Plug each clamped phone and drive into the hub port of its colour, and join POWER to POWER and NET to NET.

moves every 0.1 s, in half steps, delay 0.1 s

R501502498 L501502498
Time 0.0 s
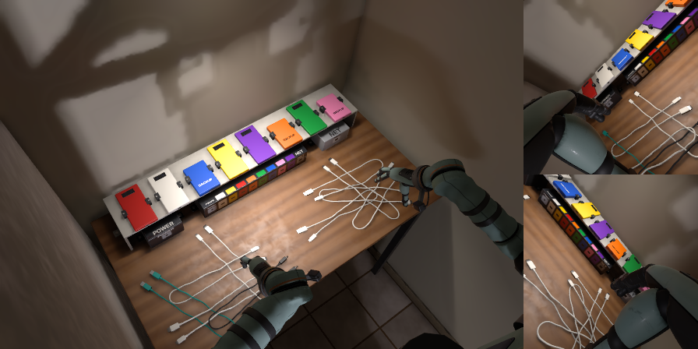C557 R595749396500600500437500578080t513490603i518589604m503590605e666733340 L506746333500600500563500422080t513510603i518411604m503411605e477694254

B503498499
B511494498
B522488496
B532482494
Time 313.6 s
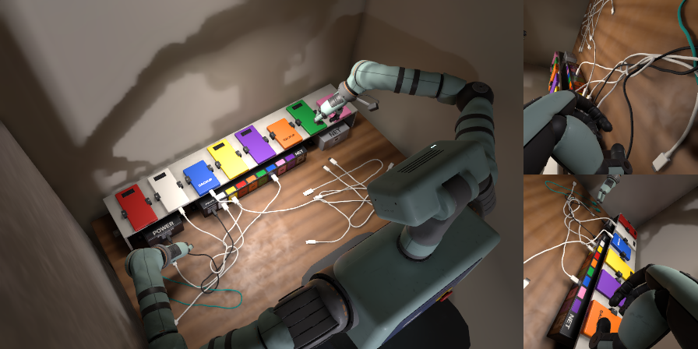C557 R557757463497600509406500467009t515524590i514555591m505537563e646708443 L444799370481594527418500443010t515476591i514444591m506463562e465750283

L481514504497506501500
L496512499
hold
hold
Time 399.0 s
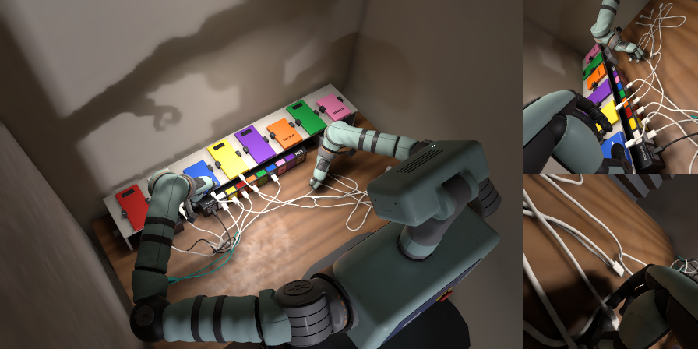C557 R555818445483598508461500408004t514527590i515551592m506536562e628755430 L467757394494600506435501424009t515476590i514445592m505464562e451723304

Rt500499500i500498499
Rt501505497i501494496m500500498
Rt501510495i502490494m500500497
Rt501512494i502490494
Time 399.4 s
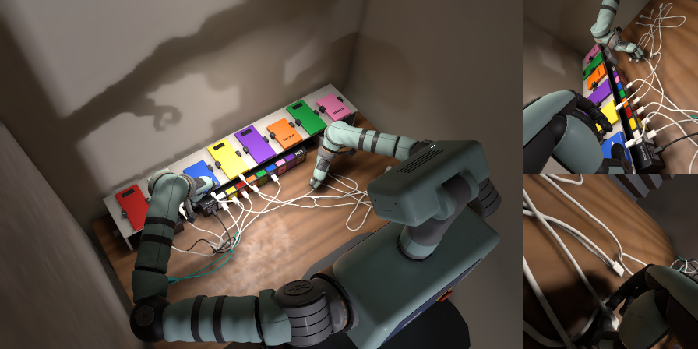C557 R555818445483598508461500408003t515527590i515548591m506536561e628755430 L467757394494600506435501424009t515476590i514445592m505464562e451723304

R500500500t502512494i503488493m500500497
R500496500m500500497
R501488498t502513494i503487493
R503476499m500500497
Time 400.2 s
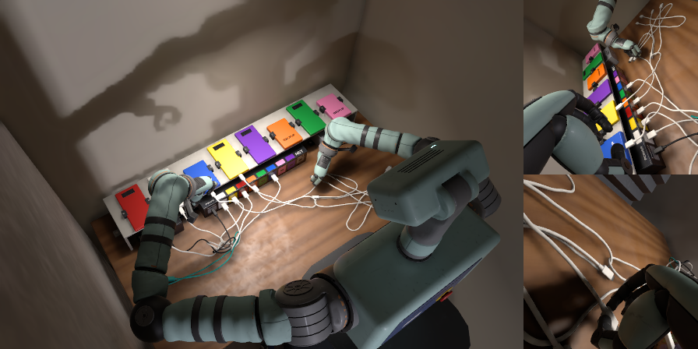C557 R555814446483598508461500408002t515527590i515548592m506536555e630753431 L467757394494600506435501424009t515476590i514445592m505464562e451723304

hold
R503484499500502500500m500501499
R506462502500506500500
R518440512501510503500
R534426525501514503500
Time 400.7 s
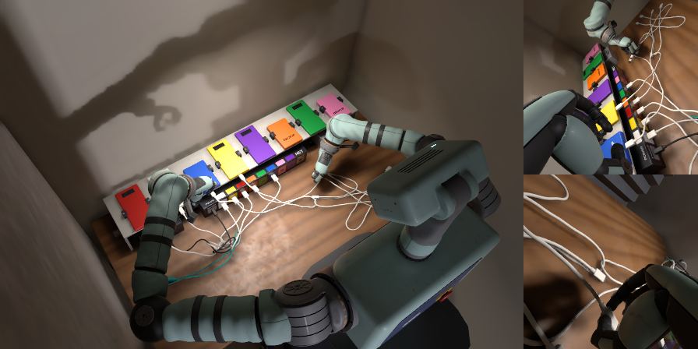C557 R556808446483598509458501409003t515527590i515548592m506537553e632751432 L467757394494600506435501424009t515476590i514445592m505464562e451723304

R556438543501516503500
R574460558502516504500
R581476565502520504500
R583484566501526506500
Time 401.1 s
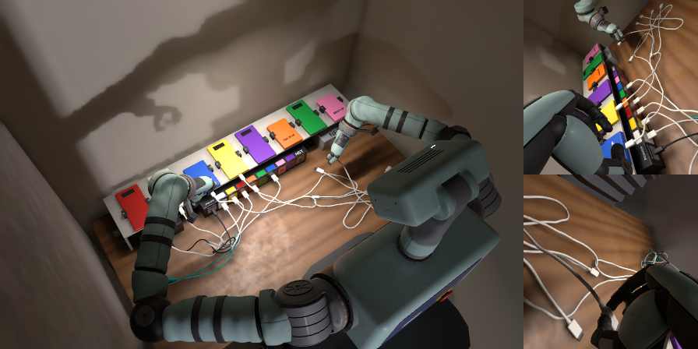C557 R569795457481597513447501415003t515527590i515548592m506537553e645743434 L467757394494600506435501424009t515476590i514445592m505464562e451723304

R577490567504534508500e558476486
R569494569505540506500
R544500574507538505500
R517504575507532505500
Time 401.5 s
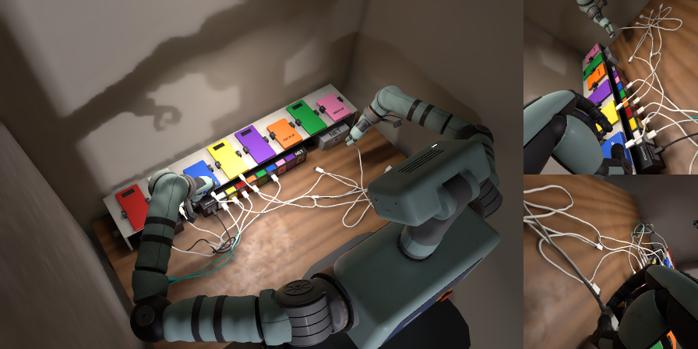C557 R585793473481596520426500433003t515527590i515548592m506537553e657738431 L467757394494600506435501424009t515476590i514445592m505464562e451723303

R496506555506522502500
R487504533503512499500
R491502513
hold
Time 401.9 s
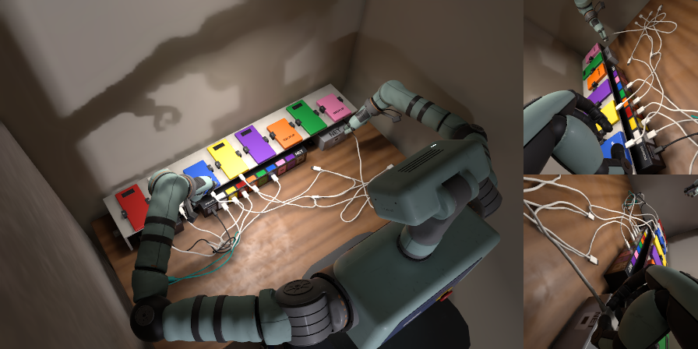C557 R584794484483595525417500444003t515527590i515548592m506537553e654739433 L467758394494600506435501424009t515476590i514445592m505464562e451723304

hold
hold
hold
hold
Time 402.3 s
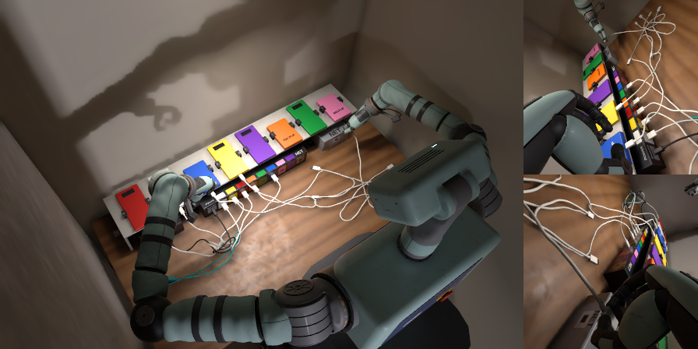C557 R584794484483595525417500444003t515527590i515548592m506537553e653739433 L467757394494600506435501424009t515476590i514445592m505464562e451723304

R499502497
hold
R499500497
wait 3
R503502514497496501500
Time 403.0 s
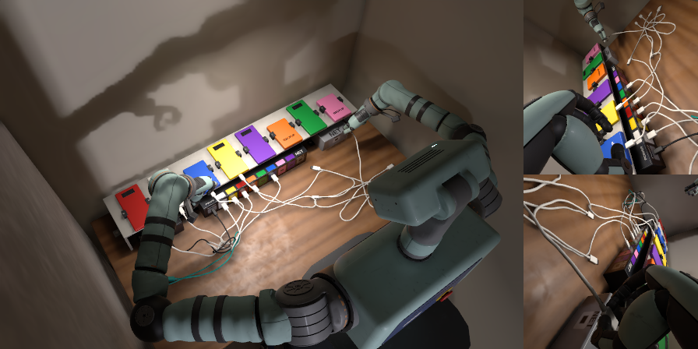C557 R584794484483595525417500444003t515527590i515548592m506537553e653739433 L467757394494600506435501424009t515476590i514445592m505464562e451723304

R505504528494490498500
R504504534492490497500
R500500532492490497500
R498498521494492498500
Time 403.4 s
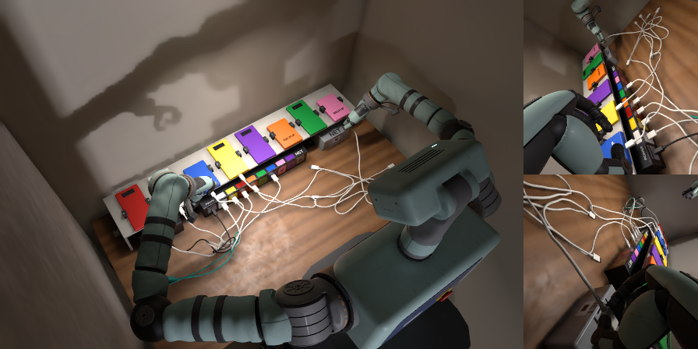C557 R585794490482596519421498439003t515527590i515548592m506537553e646739436 L467757394494600506435500424009t515476590i514445592m505464562e451723304

R496500509
R498500503
hold
hold
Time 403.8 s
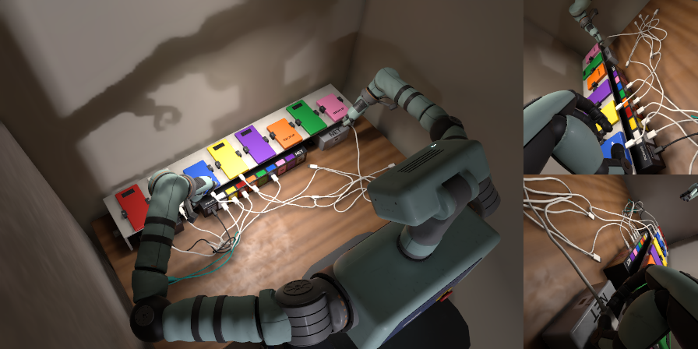C557 R584794492482597517423497437003t515527590i515548592m506537553e638738439 L467757394494600506435501424009t515476590i514445592m505464562e451723304

hold
hold
hold
hold
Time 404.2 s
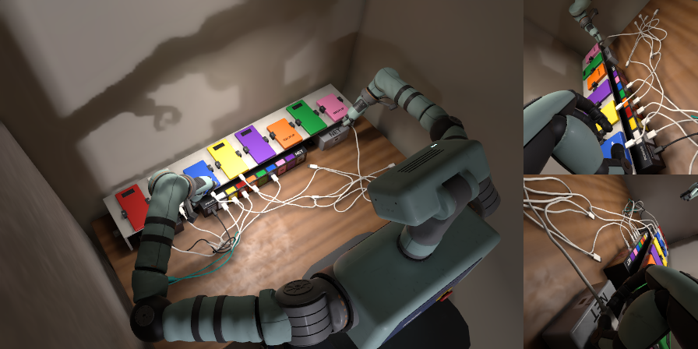C557 R584794492482597517423497437003t515527590i515548592m506537553e639738439 L467757394494600506435501424009t515476590i514445592m505464562e451723303

hold
hold
hold
hold
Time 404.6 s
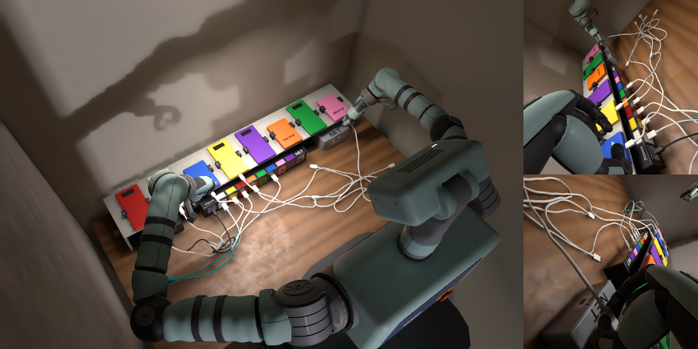C557 R584794492482597517423497437003t515527590i515548592m506537553e639738439 L467757394494600506435501424009t515476590i514445592m505464562e451723303

hold
R497502501
R495504504
R495502504
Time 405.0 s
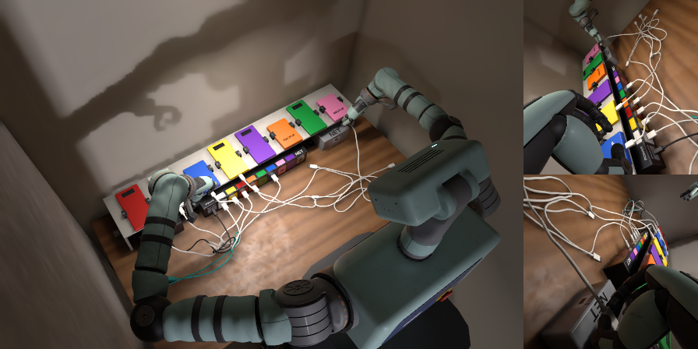C557 R583794493482597517423497437003t515527590i515548592m506537553e638738439 L467757394494600506435501424009t515476590i514445592m505464562e451723304

R495500504
R497500505
R497500505
hold
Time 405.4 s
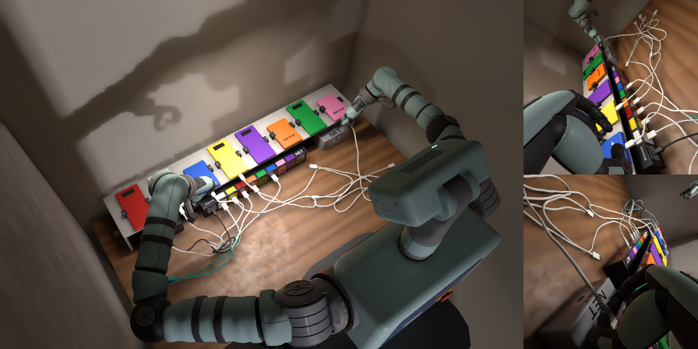C557 R583794494482597517423497437003t517527590i515548592m506537553e636738439 L467757394494600506435501424009t515476590i514445592m505464562e451723304

R499502504
hold
R496500502
hold
